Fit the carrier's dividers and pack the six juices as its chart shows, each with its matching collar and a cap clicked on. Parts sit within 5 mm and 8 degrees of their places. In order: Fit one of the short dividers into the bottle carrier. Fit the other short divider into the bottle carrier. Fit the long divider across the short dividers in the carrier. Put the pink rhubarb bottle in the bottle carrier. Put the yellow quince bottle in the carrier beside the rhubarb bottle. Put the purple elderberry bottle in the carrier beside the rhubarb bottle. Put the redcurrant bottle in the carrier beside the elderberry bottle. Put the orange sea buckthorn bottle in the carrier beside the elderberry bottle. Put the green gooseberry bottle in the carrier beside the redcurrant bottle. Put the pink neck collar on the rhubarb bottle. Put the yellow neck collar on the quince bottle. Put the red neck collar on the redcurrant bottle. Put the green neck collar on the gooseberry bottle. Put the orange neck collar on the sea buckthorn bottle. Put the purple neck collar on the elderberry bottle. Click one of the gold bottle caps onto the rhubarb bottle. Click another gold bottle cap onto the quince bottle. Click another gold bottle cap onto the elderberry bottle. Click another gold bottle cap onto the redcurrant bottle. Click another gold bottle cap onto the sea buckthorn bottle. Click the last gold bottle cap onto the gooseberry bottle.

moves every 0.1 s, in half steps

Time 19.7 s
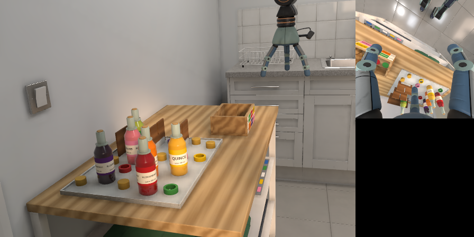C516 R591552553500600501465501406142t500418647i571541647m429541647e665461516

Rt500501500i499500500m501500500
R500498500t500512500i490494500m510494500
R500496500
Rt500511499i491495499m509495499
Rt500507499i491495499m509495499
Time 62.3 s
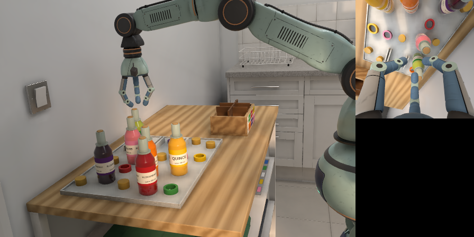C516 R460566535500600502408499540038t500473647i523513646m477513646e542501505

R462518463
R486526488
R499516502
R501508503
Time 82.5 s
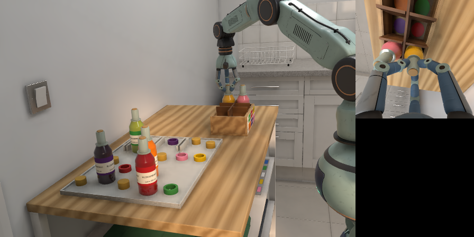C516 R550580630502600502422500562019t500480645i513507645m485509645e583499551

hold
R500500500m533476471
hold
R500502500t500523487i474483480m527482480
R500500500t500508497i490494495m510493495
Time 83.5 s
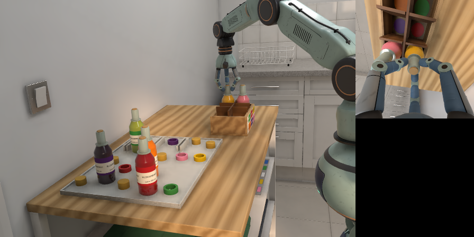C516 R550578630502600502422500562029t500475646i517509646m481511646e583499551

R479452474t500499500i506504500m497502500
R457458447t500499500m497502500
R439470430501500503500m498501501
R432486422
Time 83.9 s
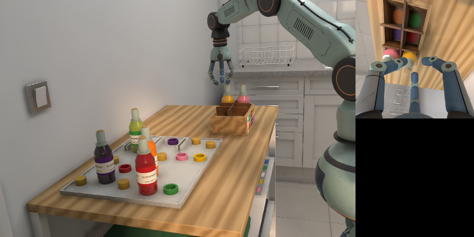C516 R541570620501600503422499562036t500474646i523513646m478513646e581490543

R429494418499500502500
R429496418499500502500
R430496416498500504500
R430496416t500499501
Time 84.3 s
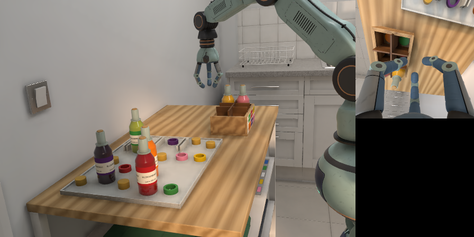C516 R526569602499600503422498562037t500474646i523513646m477513647e576483532

R431496419498500504500
R429496418500500504500
R430496416500500504500
R430496416500500504500
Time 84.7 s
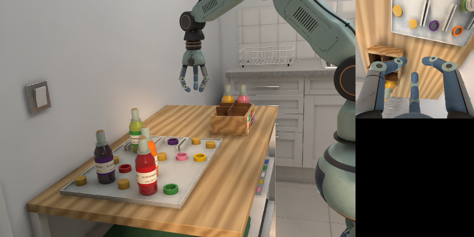C516 R511568584497600503422496562038t500473647i523513646m477513647e571479523

R427496417
R431496419498500504500
R431496419497500505500
R431496419
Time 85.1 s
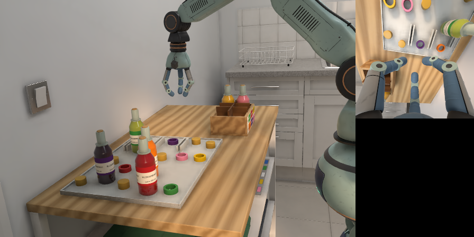C516 R495567565494600503422494562038t500473647i523513646m477513647e566479515

R429498418500500504500
R429498418500498504500
R431496419500498504500
R429496418500500504500
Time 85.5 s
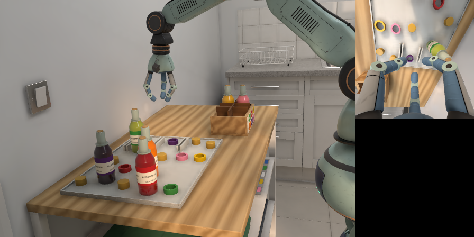C516 R479566547491600503422491562038t500473647i523513646m477513647e560480508

R429496418500500504500
R430498416498500504500
R432498417498500504500
R429498418500500504500
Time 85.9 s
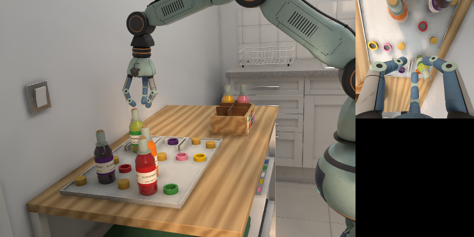C516 R464566529489599503422490562038t500473647i523513646m477513647e552486501

R431496419500500504500
R429496418500500504500
R429498418500500504500
R429502418
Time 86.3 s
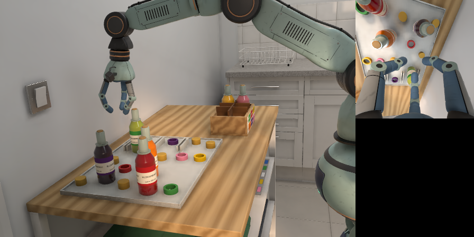C516 R448565511486599503423487562038t500473647i523513646m477513647e542496493

R435508423498500504500
R443516434
R468524462
R488528488
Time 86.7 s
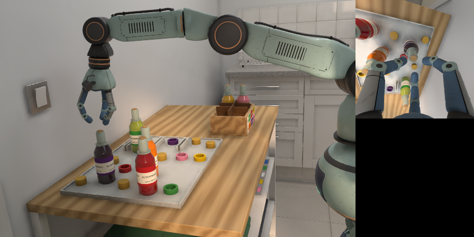C516 R437568497485599503423487562038t500473647i523513646m477513647e533514487

R499516502
hold
hold
hold
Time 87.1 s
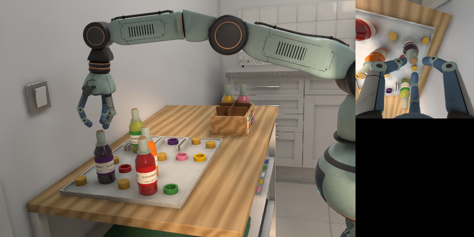C516 R437570497485599502423486562038t500473647i523513646m477513647e533513487

R500512500
R500526500
R499534502
R499536502t500506500i496498501m505497500
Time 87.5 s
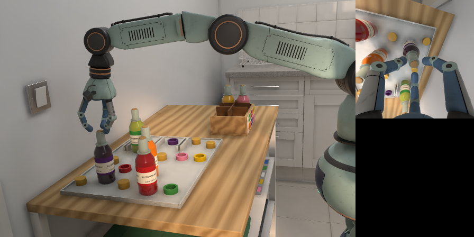C516 R437575497485599502423486562038t500473647i523513646m477513647e533513487

R499532502
R500526500t500506500i496498500
Rt500506500i495497500m505497500
R500504500t500501500i495497500m505497500
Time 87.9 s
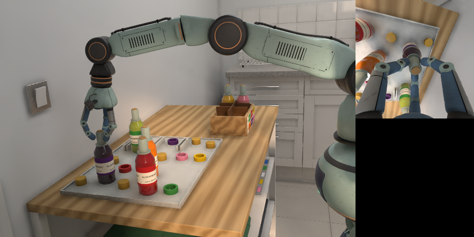C516 R437580497485599502423487562027t500479647i519511647m482510647e533513487

Ri495497500m505497500
Rt500503499i498499499m502499499
Rt500517493i484491491m515492491
Rt500528485i470484479m529484479
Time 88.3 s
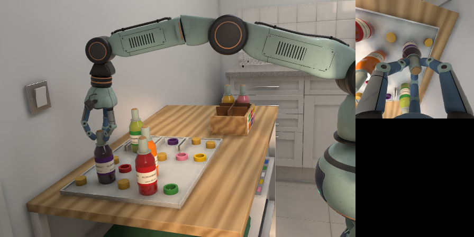C516 R437580497485599502423486562022t500480647i517510647m485508647e533513487

Rt500534478i462478467m536479467
Rt500531479m536479468
R500494500t500530480i463478468
R500482500m535479469
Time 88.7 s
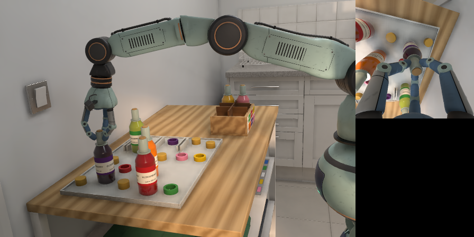C516 R437581497485599502423487562019t500483646i516510646m486509646e533514487

R508464506
R523448520499498502500
R546440538500496500500
R564450556500496500500
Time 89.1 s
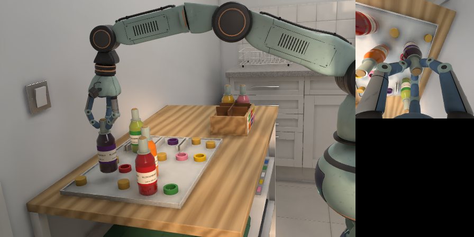C516 R441571502484599502422486561019t500483646i516510646m486508646e538503490

R576464567500496500500
R579476570501496498500
R581482571501496498500
R579484570501494498500
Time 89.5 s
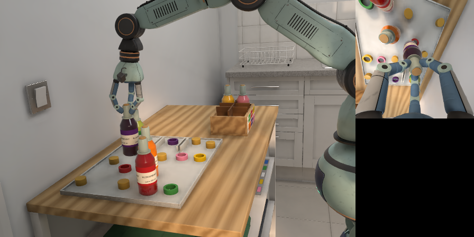C516 R458566517484599502420486558019t500483646i516510646m486508646e551485496

R579484570501494498500
R581484571499494497500
R580484569499494497500
R579486570501494498500
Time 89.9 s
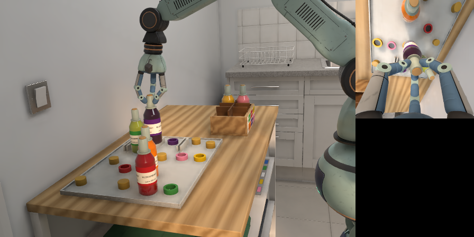C516 R476563532485599501417487554019t500483646i516510646m486508646e562476501

R579486570501494498500
R579484570501494498500
R579484570501494498500
R581486571501494498500
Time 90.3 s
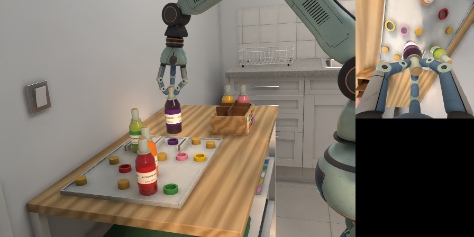C516 R493560548486599501415487550019t500483646i516510646m486508646e573470505

R579486570501494498500
R579484570501492498500
R579486570501492498500
R579486570501494498500
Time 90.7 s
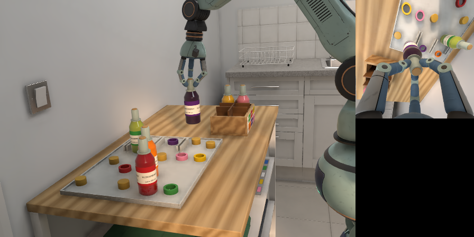C516 R510558564486599500412488545019t500483646i516510646m486508646e581467509

R577486570501494498500
R577486570501494498500
R579486570501494498500
R580486569501496498500
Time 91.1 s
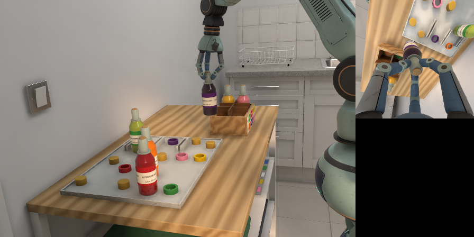C516 R528555579487599500410488541019t500483646i516510646m486508646e586466514

R579486570501496498500
R579486570501494498500
R579486570501494498500
R579486570501496498500
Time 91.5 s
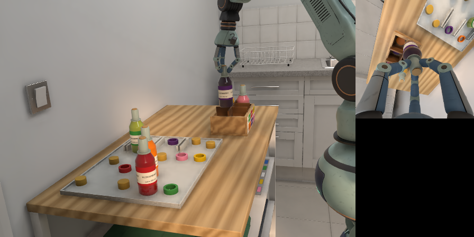C516 R545553595488599499408489538019t500483646i516510646m486508646e591467521

R576492567501496498500
R572496562500496500500
R554506549
R528516525t500529482i464477468m536480469
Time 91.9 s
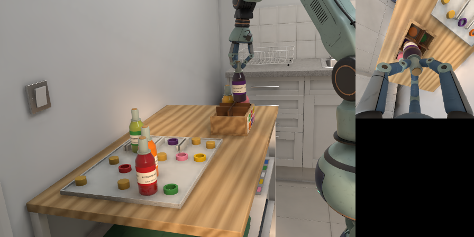C516 R560553608488599498407489535019t500483646i516510646m486508646e596471529

R506516505501500498500
R499508497
hold
R500498500
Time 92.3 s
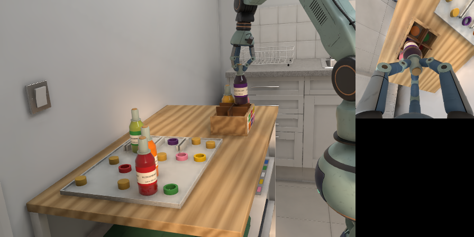C516 R561555609488599499407490535019t500483646i517509646m486509646e595471530

hold
hold
hold
R502512501501500503500
R504530502502500505500
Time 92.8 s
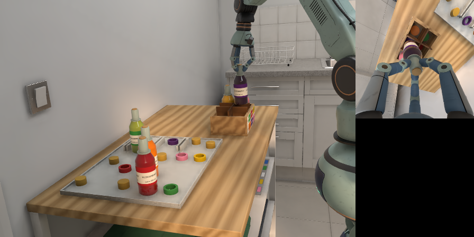C516 R561557609488599499407489535019t500483646i517509646m486509646e596472530

R502542501
R502548501
R500552500
R500552500
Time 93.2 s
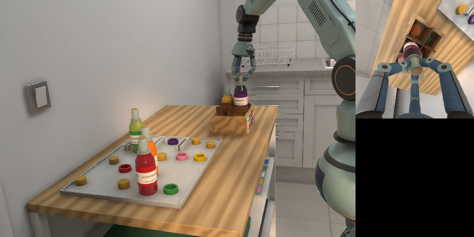C516 R561567609486599499407487535019t500483646i517509646m486509646e595474533

R501554498
R500550500i463478468m535479469
R500540500
R500528500
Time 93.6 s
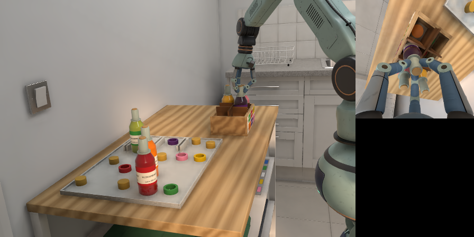C516 R561579609486599499407487535019t500483646i517510646m486509646e594477536

R501512498
R501502498
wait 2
R500502500t500516492i479487487m521488487
Rt500499500i499500500m501500500
Rt500498500i502501500m498501500
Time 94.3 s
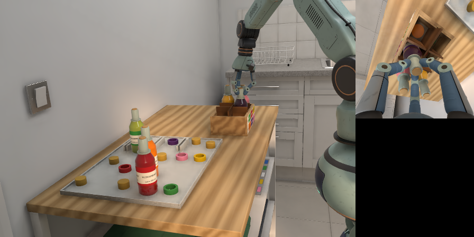C516 R561580609486599499407487535021t500482646i517510647m485509646e593477536

R501498498t500496500i503502500m497502500
R501482498t500494500i505503500m494503500
R498462495t500498500i501500500m497501500
R481452471t500495500i503502500m495503500
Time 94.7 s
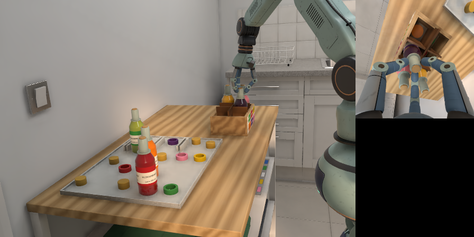C516 R561576609486599499407487535032t500477646i521513647m480512646e594476535

R460454445i502501500
R446470424499500497500
R441486413
R438492409499500497500
